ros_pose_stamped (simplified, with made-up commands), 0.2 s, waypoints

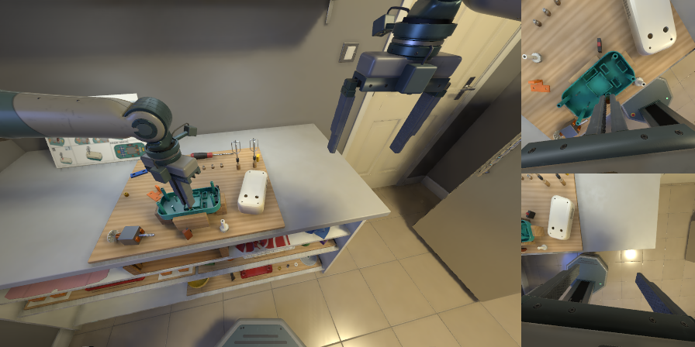R 452 -224 1194, 0 0 -100, 0 -100 0, 128. L 459 219 990, 0 0 -100, -35 -94 0, 10. Base. Camera 138 0 1408, 73 0 -69, 0 -100 0
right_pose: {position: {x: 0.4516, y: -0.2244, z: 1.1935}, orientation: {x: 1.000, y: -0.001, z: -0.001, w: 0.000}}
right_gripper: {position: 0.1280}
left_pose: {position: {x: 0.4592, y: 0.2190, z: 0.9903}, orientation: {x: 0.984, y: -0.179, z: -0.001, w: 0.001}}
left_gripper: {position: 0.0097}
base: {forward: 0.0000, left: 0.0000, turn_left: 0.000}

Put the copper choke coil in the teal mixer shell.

right_pose: {position: {x: 0.4515, y: -0.2244, z: 1.1936}, orientation: {x: 1.000, y: -0.001, z: -0.001, w: 0.000}}
left_pose: {position: {x: 0.4588, y: 0.2191, z: 0.9749}, orientation: {x: 0.984, y: -0.180, z: 0.000, w: 0.000}}
left_gripper: {position: 0.0000}
base: {forward: 0.0005, left: 0.0003, turn_left: 0.000}
